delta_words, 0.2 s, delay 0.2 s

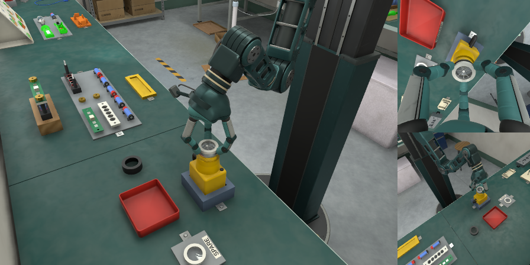R 26 475 556, 0 100 0, 87 0 50, 43, tips 0 -30 152, 26 15 152, -26 15 152. Base. Camera 636, 0 62 79, 100 -1 0

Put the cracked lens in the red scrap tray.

R up 19 close 15t500510497i488493496m512493495
